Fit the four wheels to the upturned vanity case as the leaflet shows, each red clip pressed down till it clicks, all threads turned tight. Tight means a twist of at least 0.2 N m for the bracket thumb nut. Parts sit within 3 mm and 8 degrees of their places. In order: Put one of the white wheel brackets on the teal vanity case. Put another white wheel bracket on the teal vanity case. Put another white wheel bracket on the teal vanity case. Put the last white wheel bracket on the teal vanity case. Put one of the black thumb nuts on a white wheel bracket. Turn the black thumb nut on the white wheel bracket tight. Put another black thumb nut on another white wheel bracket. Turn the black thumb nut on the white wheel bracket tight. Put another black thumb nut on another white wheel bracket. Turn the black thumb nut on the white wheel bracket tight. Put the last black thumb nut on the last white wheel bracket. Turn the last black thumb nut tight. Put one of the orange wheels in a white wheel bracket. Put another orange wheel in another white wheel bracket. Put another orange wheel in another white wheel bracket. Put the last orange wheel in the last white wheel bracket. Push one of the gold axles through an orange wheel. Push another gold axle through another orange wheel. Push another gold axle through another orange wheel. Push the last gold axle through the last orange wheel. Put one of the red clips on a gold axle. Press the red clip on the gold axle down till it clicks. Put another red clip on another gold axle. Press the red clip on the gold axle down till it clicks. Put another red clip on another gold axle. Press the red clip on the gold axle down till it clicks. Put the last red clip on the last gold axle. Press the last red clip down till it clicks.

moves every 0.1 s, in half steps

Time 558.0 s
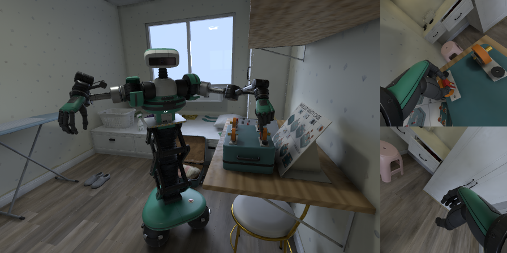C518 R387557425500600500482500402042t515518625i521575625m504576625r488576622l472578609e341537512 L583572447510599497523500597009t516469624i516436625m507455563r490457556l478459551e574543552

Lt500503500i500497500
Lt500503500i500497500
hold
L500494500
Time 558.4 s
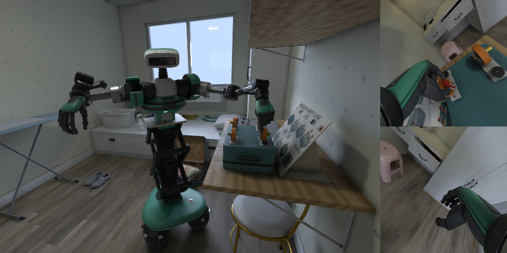C518 R387557425500600500482500402042t515518625i521575625m504576625r488576622l472578609e341537512 L583572447510599497523500597014t516472624i516433625m507455563r490457556l478459551e574543552

L500486500
L500478500
L499476502i500501500
L499482502t500501500m500501502r500501502l500501501
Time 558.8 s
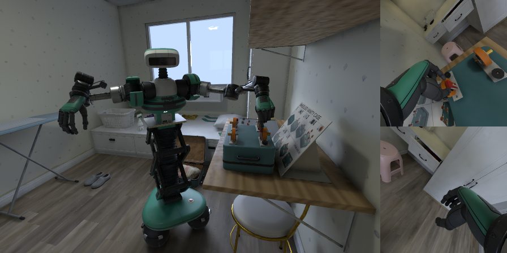C518 R387557425500600500482500402042t515518625i521575625m504576625r488576622l472578609e341537512 L583568447510599497523500597014t516473624i516433625m507455563r490457556l478459551e573541551

L500492500m500501506r500501504l500501503
Li499500500m500502507r500502507l501502507
Lm500501507
Lm500500502l500500503
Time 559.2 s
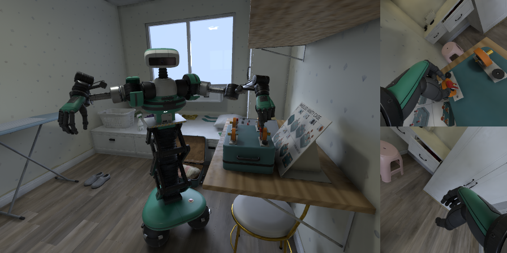C518 R387557425500600500482500402042t515518625i521575625m504576625r488576622l472578609e341537512 L584568447510599497523500597013t515473624i515433625m507457571r490460563l479461557e573541551

Lm500500502r500500502l500500502
Lm500500502r500500502l500500502
Lr500500502
Lm500500502r500500502
hold
Lt499498500i500501500m499499502
Lt499495500i500504500
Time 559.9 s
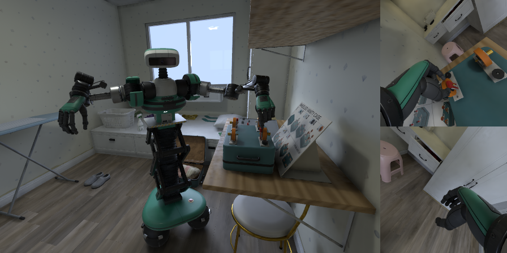C518 R387557425500600500482500402042t515518625i521575625m504576625r488576622l472578609e341537512 L583568447510599497523500597013t515472624i515433625m506457574r490460566l478461559e573541551

Lt500495500
Lt500495500i500505500
Lt500496500i500505500
Lt500496500i501505500
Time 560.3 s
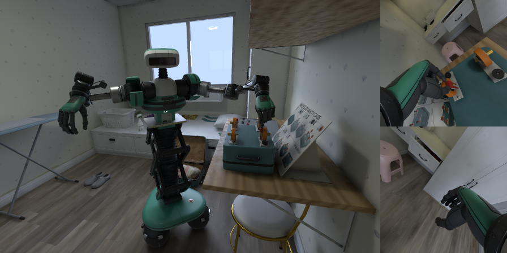C518 R387557425500600500482500402042t515518625i521575625m504576625r488576622l472578609e341537512 L583568447510599497523500597004t515466624i515439625m506456574r490460566l478461559e573541551

Lt500496500i501505500
Lt500496500i501505500
Lt500496500i500505500
Lt500495500i500505500
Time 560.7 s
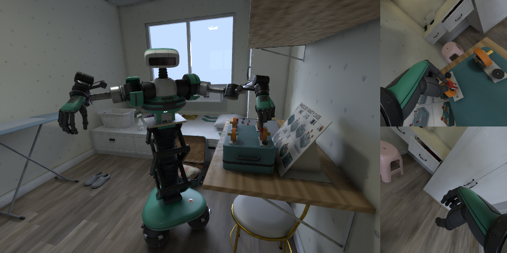C518 R387557425500600500482500402042t515518625i521575625m504576625r488576622l472578609e341537512 L583568447510599497523500597000t515462625i516445626m506456574r490460566l478461559e573541551

Lt500495500i500505500
Lt500498499
Lt501488496i502513496m500500498r500500499l501500499
Lt502481493i504519492m501500497r500500497l501500497
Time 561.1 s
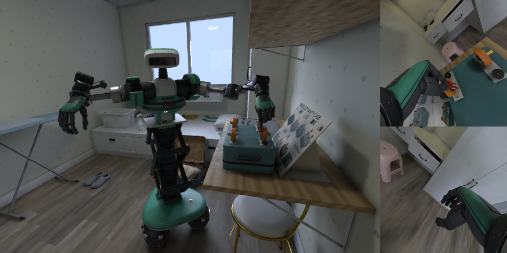C518 R387557425500600500482500402042t515518625i521575625m504576625r488576622l472578609e341537512 L583568447510599497523500597000t515459624i517449626m506456573r490460565l479461559e573541551

Lt501491497i502510496m501500497
Lt501495499i501505499m500500497r500500497l501500497
L501498498497502510500t501496499i501504499m500500497r500500497l500500498
L504498497492508523500m500500497l500499498
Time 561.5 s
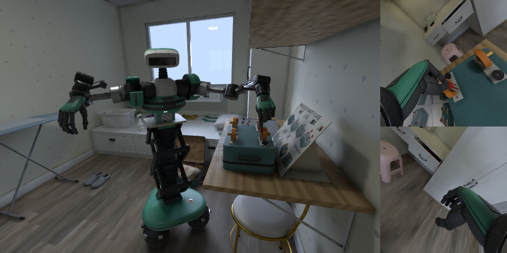C518 R387557425500600500482500402042t515518625i521575625m504576625r488576622l472578609e341537512 L583567446505600496524503597000t515459625i517448626m506456569r490460561l479461555e573541551

L504500497494508519500t500496498r500499498
L503502499i501504498
L500504500499500502500r500499500l500500501
L500506500
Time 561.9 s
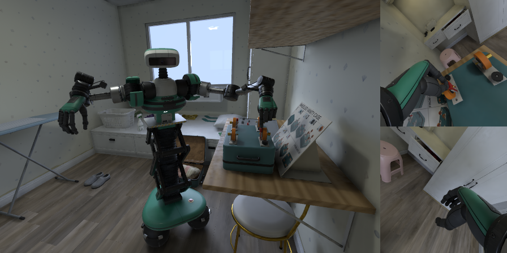C518 R387557425500600500482500402042t515518625i521575625m504576625r488576622l472578609e341537512 L584568446498600493527507596000t515460624i517450625m507456568r490459560l479460554e573542550

L500510500t500497499i500499500m500500502r500500502
L500514500i500499500m500500503r500500503l500501502
L500518500t501496499i500501500m500500503r500501503l500501502
L503522499t501489496i501508497r500500501
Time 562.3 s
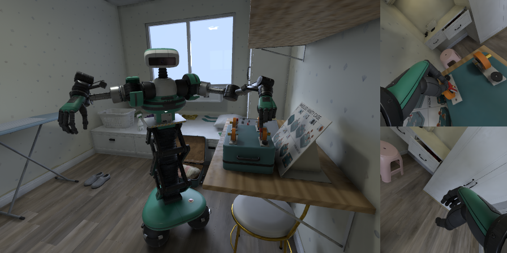C518 R387556425500600500482500402042t515518625i521575625m504576625r488576622l472578609e341537512 L583568446498600493527508596000t514459624i517449626m506456571r490460563l478461557e573543551

L503526499t504471486i505527485m500500498r500500498l501499499
L501530498t504471485i506529483m500500497r500500497l501499498
Lt505474486i506526485m500500497r500500497l501499498
Lt507474486i507528484m500500497r500500497l500500498
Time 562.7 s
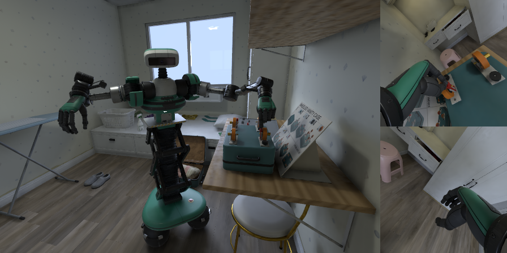C518 R386556425500600500482500402042t515518625i521575625m504576625r488576622l472578609e341537512 L583568447498600492527508596000t511455622i517450625m507456568r490459561l479460555e573543551

Lt507474487m500500497l500500498
L506526494m500500497r500499497l500500498
Lt508473487i507528484m500500497l500499498
Li506529484r499499498l500499498
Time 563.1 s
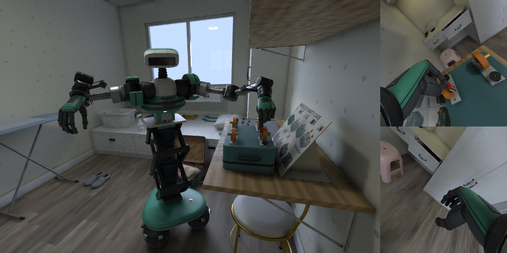C518 R386556425500600500482500402042t515518625i521575625m504576625r488576622l472578609e341537512 L583569447498600492527508596000t510454622i517450625m507456564r490458557l479459552e573543551

Lm500499498r499499498
L506504494t508473487l500499499
L506478497t507474487i506529484
L510460524t507482491i505520489m500500502r500500501l500500501
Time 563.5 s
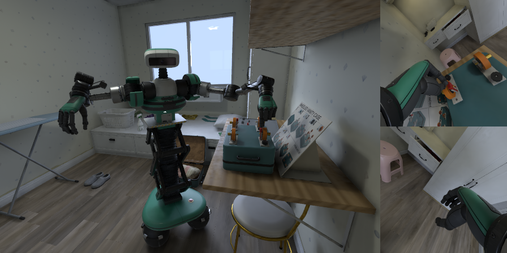C518 R387557424500600500481500402042t515518625i521575625m504576625r488576622l472578609e341537512 L584566446498600493527507596000t508451621i518456623m507455563r490458556l478458551e573542551

L511458563t505504499i501499499m500501506r500501506
L514476596501502498500t506528504i498470505m500501509r500501505l501503506
L514494608t505531505i498467506m500501505r500501507l501502504e535502599
L518508610503504499500i498471505m500500506l500501503e528498607
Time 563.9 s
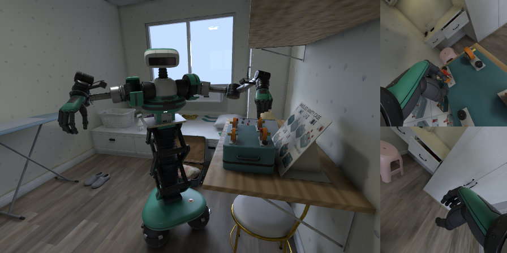C518 R387556425500600500482500402042t515518625i521575625m504576625r488576622l472578609e341537512 L587562467499600493527507596014t513474623i517433626m507456571r490459563l479461556e580542567

L519518608504504500500t501511501r500501503l500500502e519496606
L517522607504504500500t500502500i499498500r500500502e511490609
L515524606503504499500l500500502
L515524606503504499500t501499500r500500501
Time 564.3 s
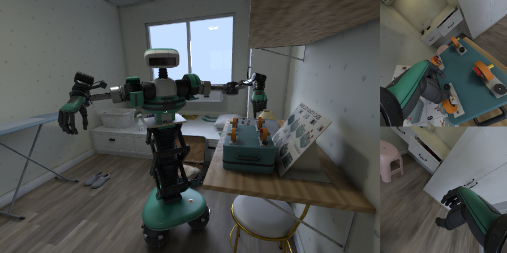C518 R387557425500600500482500402042t515518625i521575625m504576625r488576622l472578609e341537512 L591567490499600495530505595022t513479624i516428626m507456574r490460566l478461558e582540591

L515526606504504500500i500501500l501500502
L516530604504504500500
L514534603504504500500
L515538602503504499500t501499501i499501500
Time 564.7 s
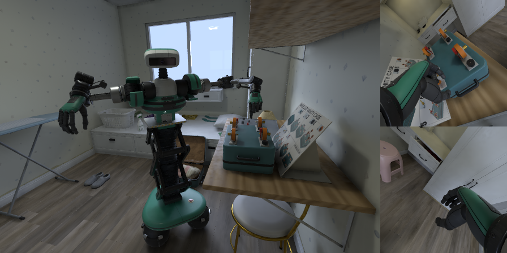C518 R387556425500600500482500402042t515518625i521575625m504576625r488576622l472578609e341537512 L594574513500600497532503595021t514478624i516428626m507456574r490460566l479461560e577530613

L516540600502504501500
L517544598504504502500
L516548595504504500500
L515556590
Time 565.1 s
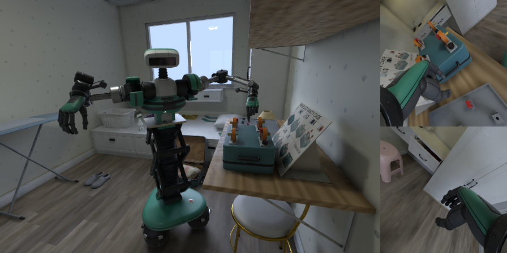C518 R387557425500600500482500402042t515518625i521575625m504576625r488576622l472578609e341537512 L597583532500600499534501594020t515477625i515429626m507456574r490460566l479461560e569519626

L513560580502502501500
L510558558
L507550533
L504530514
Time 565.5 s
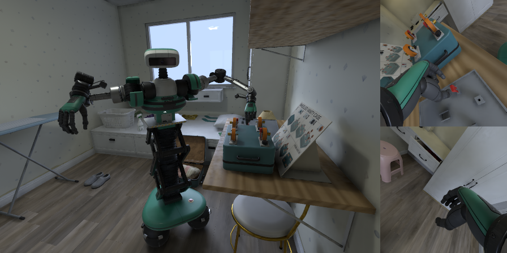C518 R387556425500600500482500402042t515518625i521575625m504576625r488576622l472578609e341537512 L600596546500600499535501594020t515477625i515429626m507456574r490460566l479461560e565517631

L501510503
hold
hold
hold
L500500500e501522507
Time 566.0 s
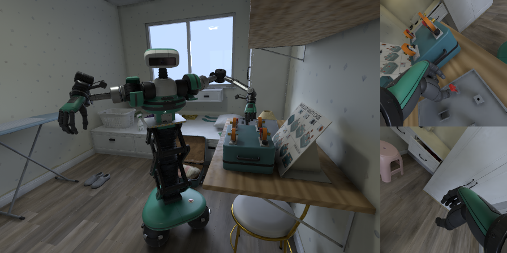C518 R387557425500600500482500402042t515518625i521575625m504576625r488576622l472578609e341537512 L600596546500600500535500594020t515477625i515429626m507456574r490460566l479461560e565518631

Le498532512
L500500500e500534509
L499502502e496530511
Le498532508
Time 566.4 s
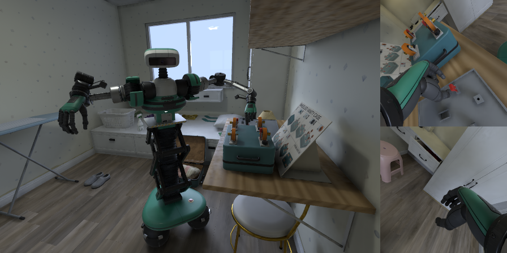C518 R387556425500600500482500402042t515518625i521575625m504576625r488576622l472578609e341537512 L600596546500600500535500594020t515477625i515429626m507456574r490460566l479461560e565524633

Le499534506
L500500500e495528509
Le497528505
Le498530504
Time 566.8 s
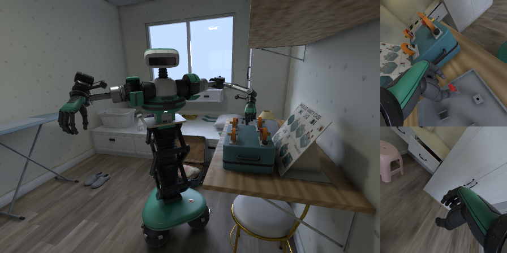C518 R387557425500600500482500402042t515518625i521575625m504576625r488576622l472578609e341537512 L599596545500600500535500594020t515477625i515429626m507456574r490460566l479461560e564531635

hold
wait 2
L500500500
hold
hold
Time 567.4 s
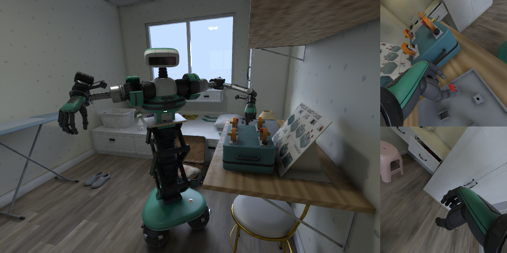C518 R387557425500600500482500402042t515518625i521575625m504576625r488576622l472578609e341536512 L600597546500600500535500594020t515477625i515429626m507456574r490460566l479461560e564533635

hold
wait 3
L503508504500498500500
L505516507
L503526506
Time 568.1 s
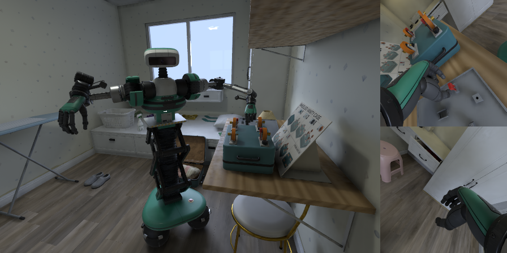C518 R387557425500600500482500402042t515518625i521575625m504576625r488576622l472578609e341536512 L600598546500600500535500594020t515477625i515429626m507456574r490460566l479461560e564533635

L502534501
L500530500
L500522500
hold
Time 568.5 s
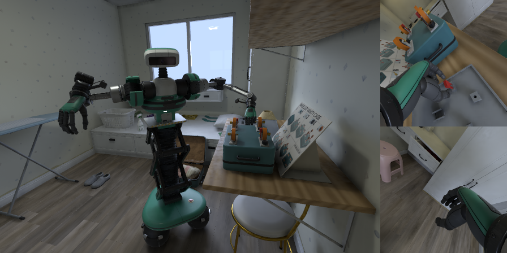C518 R387557425500600500482500402042t515518625i521575625m504576625r488576622l472578609e341536512 L600605547500600500535500594020t515477625i515429626m507456574r490460566l479461560e565533634

hold
L500500500
Lt500494500i500507500
hold
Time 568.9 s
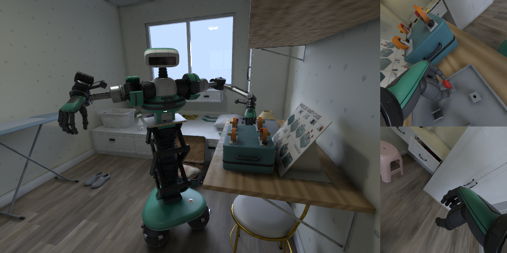C518 R387557425500600500482500402042t515518625i521575625m504576625r488576622l472578609e341536512 L600605547500600500535500594015t515474625i515432626m507456574r490460566l479461560e565533634

Lt500494500i500507500
Lt500495500i501507500
Lt500495500i501507500
Lt500499499i500504499
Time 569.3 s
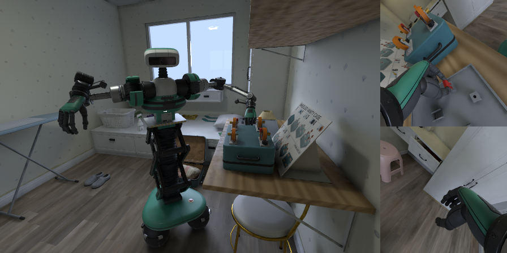C518 R387557425500600500482500402042t515518625i521575625m504576625r488576622l472578609e341536512 L600605547500600500535500594008t515470625i516438627m507456574r490460566l479461560e565533634

Lt501489497i502511496m500500499r500500499l500500499
Lt502479493i503519492m500500497r500500497l500500497
Lt503472489i505525489
Lm500500497r500500497l501500497
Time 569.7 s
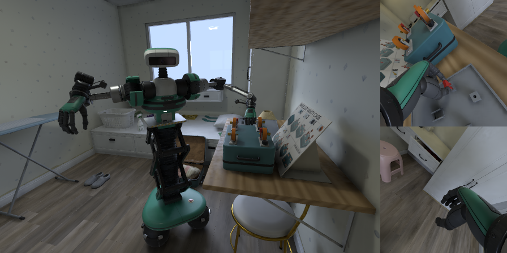C518 R387557425500600500482500402042t515518625i521575625m504576625r488576622l472578609e341536512 L600605547500600500535500594006t515469624i516440625m507456572r490460564l479461557e565533634

Lm500500497r500500497
Lt503474490m500500497r500500497l501499498
Lm500500497r500500497l500500498
hold
Lm500500497r500499497l500500498
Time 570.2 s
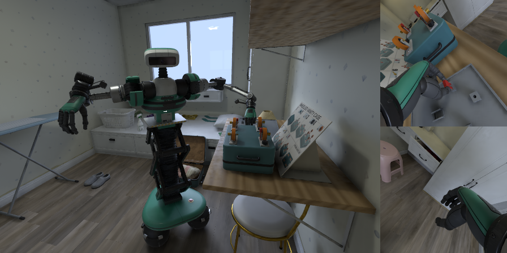C518 R387557425500600500482500402042t515518625i521575625m504576625r488576622l472578609e341536512 L600605547500600500535500594006t515469624i515440625m507456568r490460559l479460554e565533634

L500486500
L500464500m500500497r500499498l500499498
L499448490
L496440470500498500500m500500497r500499499l500499499e508504490
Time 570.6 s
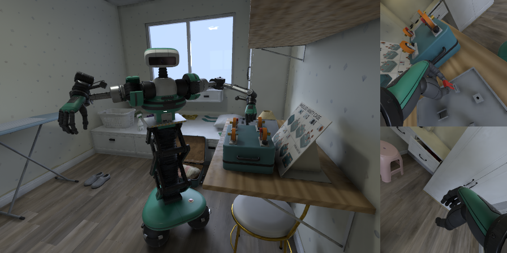C518 R387556425500600500482500402042t515518625i521575625m504576625r488576622l472578609e341536512 L600597545500600500534500594006t515469624i515440625m507456564r490459557l478459552e564533635

L496436450
L495434434500496500500
L493432425500496500500m500499500r499499499l500499499
L491434425500496500500
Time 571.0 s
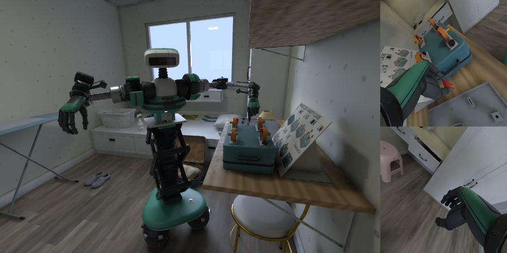C518 R387557425500600500481500402042t515518625i521575625m504576625r488576622l472578609e341537512 L599582530500600500532500595006t515469624i515440625m507455563r490458556l478458551e569533628

L492436423500496500500
L493438421500496500500
L494440419498494499500
L493442417
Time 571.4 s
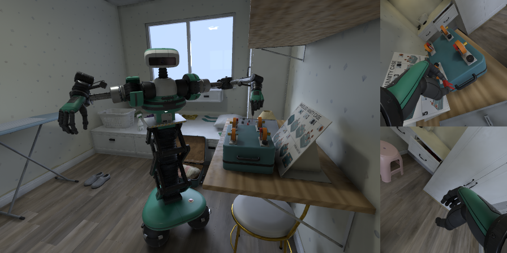C518 R387557425500600500482500402042t515518625i521575625m504576625r488576622l472578609e341537512 L597569513500600500528500596006t515469624i515440625m507455563r490458556l478458551e577532615

L492444418500496500500
L491450420500496500500
L493466430
L496488450498498499500
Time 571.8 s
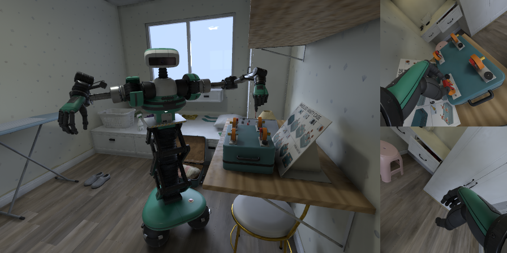C518 R387557425500600500482500402042t515518625i521575625m504576625r488576622l472578609e341537512 L596560496500600500527500596006t515469624i515440625m507455563r490458556l478458551e581531599

L497500471
L499502490
hold
hold
